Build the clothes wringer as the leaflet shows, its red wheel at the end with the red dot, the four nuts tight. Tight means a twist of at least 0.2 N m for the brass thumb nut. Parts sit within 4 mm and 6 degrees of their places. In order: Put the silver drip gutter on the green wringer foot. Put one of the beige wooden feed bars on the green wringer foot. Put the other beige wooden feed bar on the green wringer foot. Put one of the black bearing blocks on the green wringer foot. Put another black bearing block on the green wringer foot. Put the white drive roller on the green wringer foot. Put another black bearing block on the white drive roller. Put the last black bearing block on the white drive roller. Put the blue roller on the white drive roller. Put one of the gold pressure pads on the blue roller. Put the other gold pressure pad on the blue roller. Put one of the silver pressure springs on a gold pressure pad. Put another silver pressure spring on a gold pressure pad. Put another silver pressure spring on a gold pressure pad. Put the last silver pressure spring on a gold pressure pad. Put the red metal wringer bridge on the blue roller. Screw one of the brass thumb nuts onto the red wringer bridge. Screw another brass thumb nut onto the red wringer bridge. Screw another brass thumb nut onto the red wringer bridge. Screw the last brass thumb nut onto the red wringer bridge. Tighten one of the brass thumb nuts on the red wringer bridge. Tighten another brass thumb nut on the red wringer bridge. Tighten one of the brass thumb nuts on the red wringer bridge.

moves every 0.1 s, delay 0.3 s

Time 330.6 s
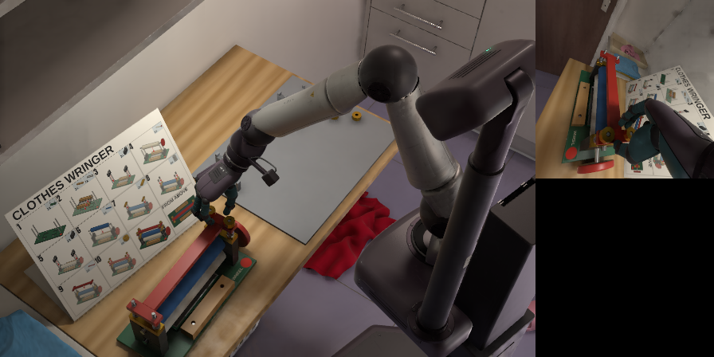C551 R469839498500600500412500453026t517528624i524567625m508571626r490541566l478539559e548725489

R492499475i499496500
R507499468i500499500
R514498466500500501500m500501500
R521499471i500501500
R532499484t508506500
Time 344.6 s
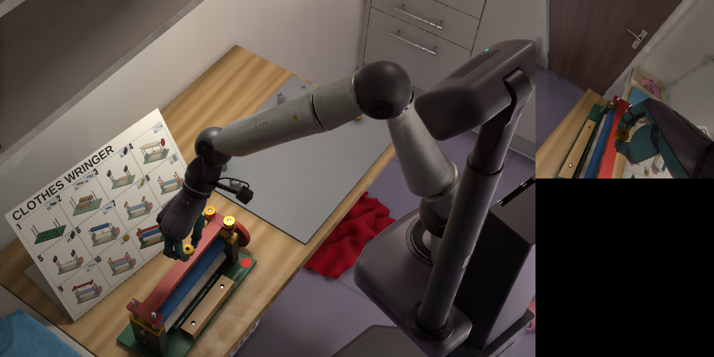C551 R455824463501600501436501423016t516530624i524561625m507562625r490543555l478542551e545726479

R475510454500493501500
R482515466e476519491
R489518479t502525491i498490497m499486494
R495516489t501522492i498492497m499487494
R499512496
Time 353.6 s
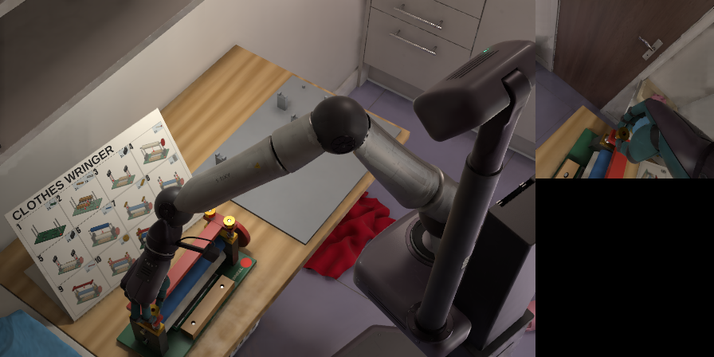C551 R440836437497600501447499415016t515531623i524562625m507563626r490543555l478542551e528738471

R502505500
R502506499t502524490i498489496
R502505500t502524491
Rt502523491i498490496
Rt502524491
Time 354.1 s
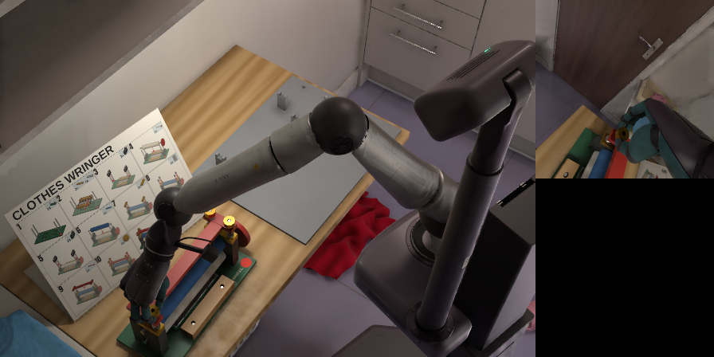C551 R440837437498600500447499415016t516531624i524562625m507563626r490543555l478542551e527738471

hold
Rt502526489i498488496m499482491
Rt502527489
Rt501520493i498491497m499487494
R501501500500500498500t500506499i500498500m500496499
R499502499t500499500i500501500m500501500
R497503495500500498500t500497500i500503500m500503500
R497503489i500503500m500503500
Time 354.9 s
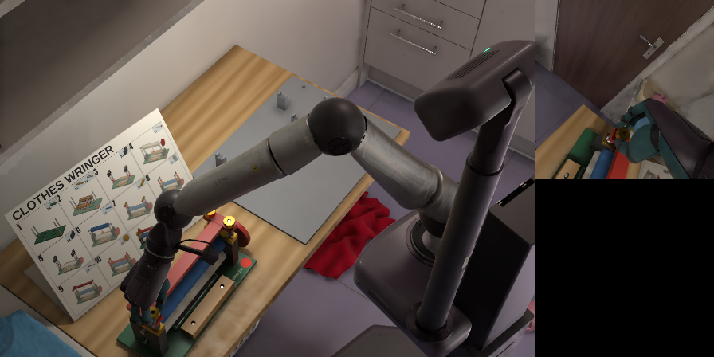C551 R440839437498600500447499415016t515531624i523562625m506563625r490543555l478542551e526739471

R505501482
R515499481t500502499i500500499
R527499495i500499500
R527498513t502507499
R509498525t501502500i500501501m500501500r500499502l500499501e504495515
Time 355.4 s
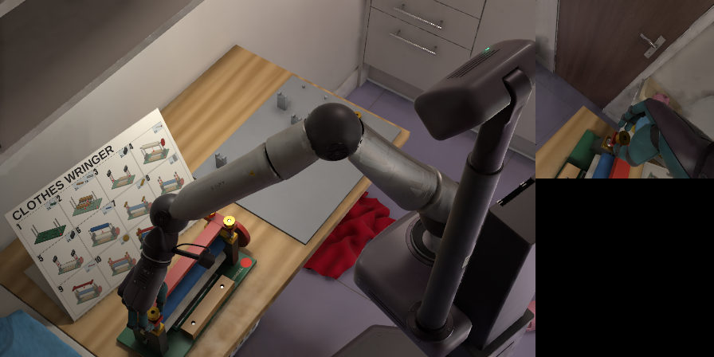C551 R439840434500600501446500416029t514522625i524565625m506567626r490543555l478542551e525740469

R487499526t500500501r500498506l501497503e491508512
R471499525t499499501i500502500r500498504l501498505e482517509
R465500525m499495499e479520506
R468500507m499491498r500500502l500500503e480520497
R476500488i498493499r500500502
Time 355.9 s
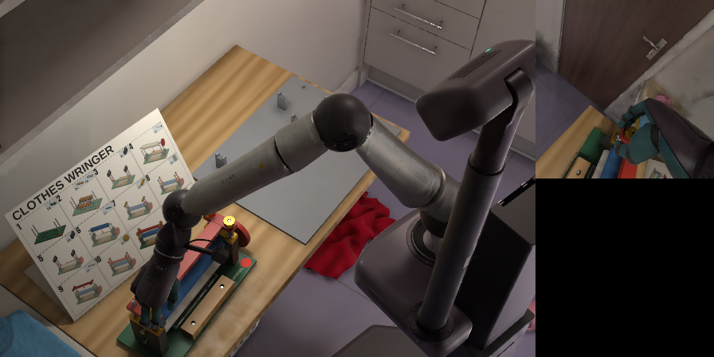C551 R444839437500600500447500415027t516527624i524565625m508574627r490542559l478540553e528737471

R496499475500501500500i499492499m500500499
R516499474i500498500m500501500r500500502l500500502
R528499476i500501500r500499503
R532499480t502500500r500499503
R535499494t507503500l501500501
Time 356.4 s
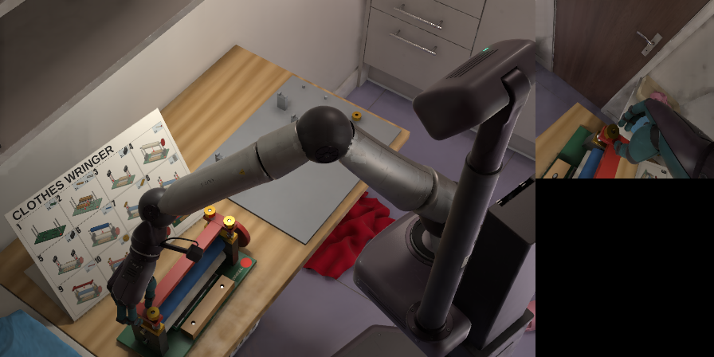C551 R433840438500600500446500416024t515527624i524566625m506566625r490541562l478539557e522744470

R531499511t509507499
R509499525t503504499e504496515
R487499526t500501500r500500501
R471499526l500500501
R465500525
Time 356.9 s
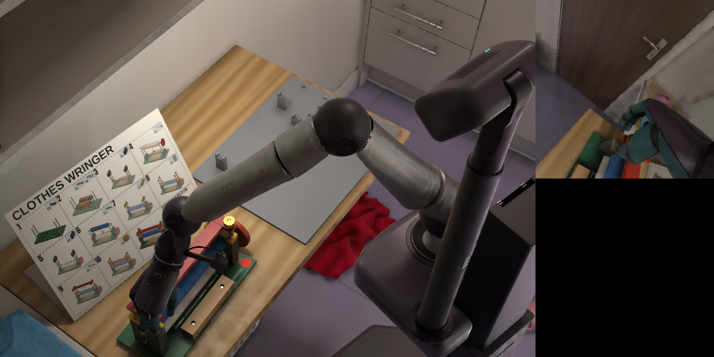C551 R446840435500600500446500416026t516526624i524567625m506567625r490540565l479539559e528737469

R468500507m498491498
R476500487i498493499
R497499475i499493499m500499500
R516499475i500498500m500501500
R528499477i501500500
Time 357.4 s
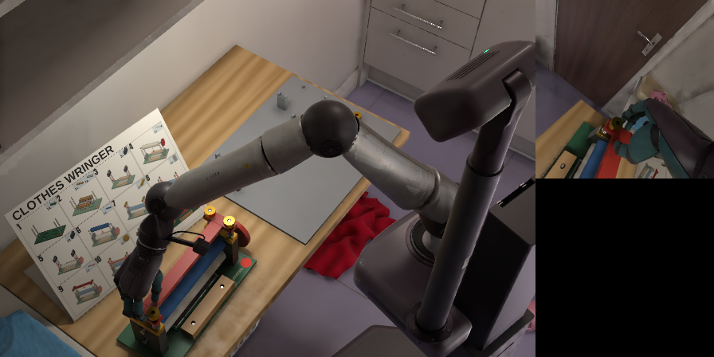C551 R435839442500600500446500416026t516527624i524570626m506567625r490540566l479539560e523742472

R532499480t502500500i500501500m500501500e515485497
R535499494t506503500e517483505
R530499512t507508499e515485513
R509499525e504496513
R487499525t500501500e491508509
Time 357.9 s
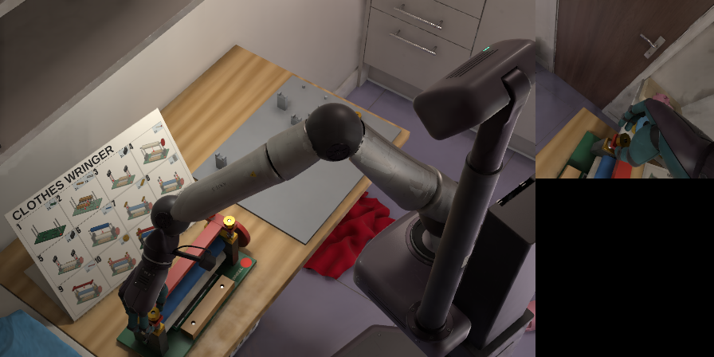C551 R441840433500600500446500416031t512521625i524567625m506567625r490540566l479539560e525740468

R472500525e482517507
R465500525e479520506
R468500507m499491498
R476500488
R496500475i499493499m500499500
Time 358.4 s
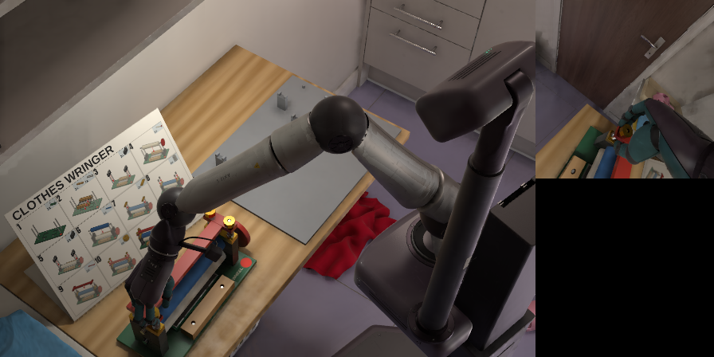C551 R441839439500600500447500415030t516527624i524571626m507573627r490540566l479539560e527739472

R516499474i500498500m500501500
R528499476i501500500
R532498480i500501500
R535499494
R530499511t508508499
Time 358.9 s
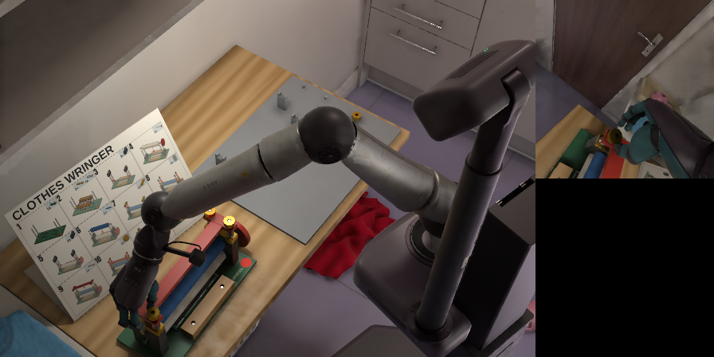C551 R436840436500600500446500416026t511525624i524566625m506567625r490540566l479539560e523743469

R509499525t503504499e504496515
R487499526t500501500e490508512
R472499526t498499500e482517509
R465500525e479520506
R468501507m499491498e480521497
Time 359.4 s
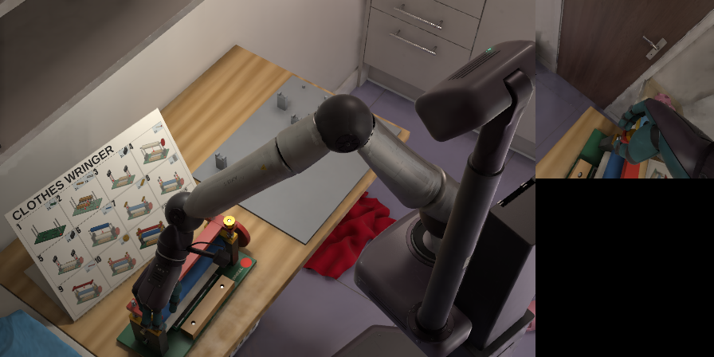C551 R445839436500600500446500416026t517527624i524567625m507570626r490540566l479539560e529736471

R476500487i498493499e484517488
R497499475i499493499m500499500e495505486
R516499474i500498500m500501500e507493489
R528499477i501500500e514486492
R532499480i500501500e516485494
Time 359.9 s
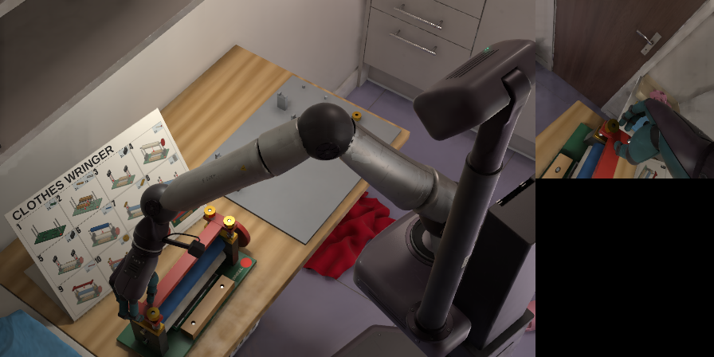C551 R434840439500600500446500416025t515526624i523568625m506566625r490540566l479539560e522743472

R535499494t507503500e517483502
R531499511t509508500e516485510
R509499525t503504500e504495513
R487499526t500501500
R471499525
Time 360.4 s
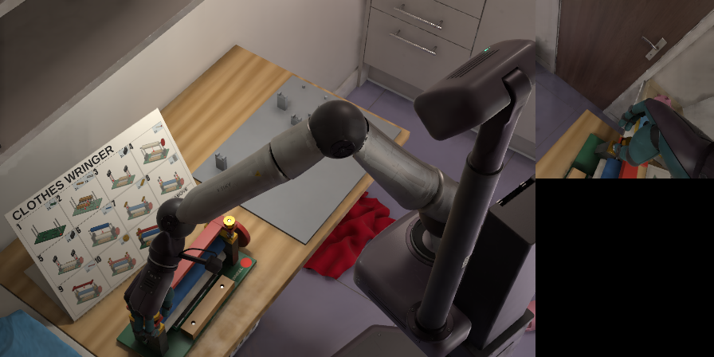C551 R444840432500600500446500416027t514525624i524567625m506567625r490540566l479539560e527739469

R465500525t499499500
R468500508m499491498
R476500488i499493499
R496500475i499493499m500499500
R516499474i500499500m500501500
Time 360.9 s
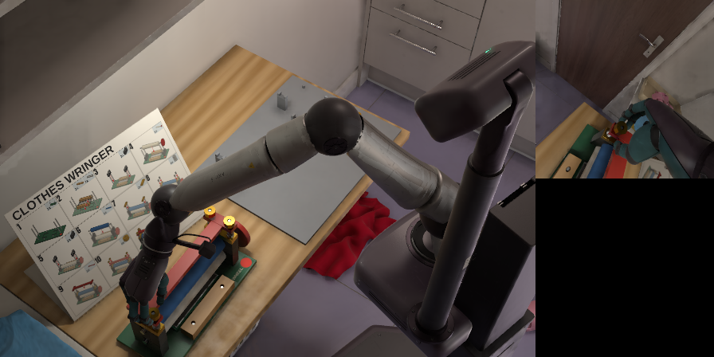C551 R438839441500600500447500415030t516526624i525574626m506569626r490540566l479539560e525740472

R528499476
R532498480m500501500e516485497
R535499494t506504500e517484505
R530499512t507509499e516485513
R509499525t502504499e504496513
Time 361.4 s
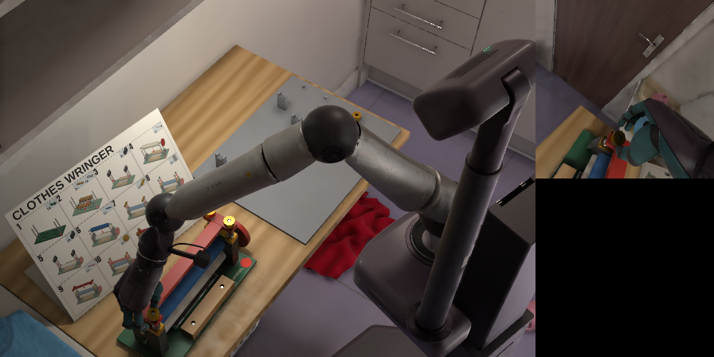C551 R438840435500600500446500416031t509520625i524567625m506567625r490540566l479539560e524741469

R487499526t500501500e491508510
R472499525t499499500
R466500527
R473500515m498491498
R482500502i498493499
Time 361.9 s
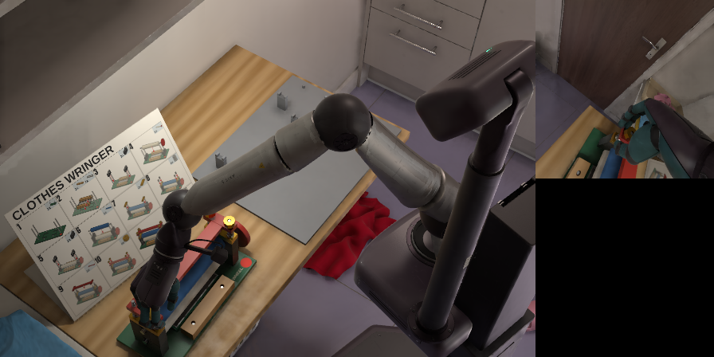C551 R444839437500600500447500415028t516527624i524567625m508573627r490540566l479539560e528737472

R492500493i498491499m500499500
R497499491i500498499
R500499496m500501500
Ri500501500m500501500
hold
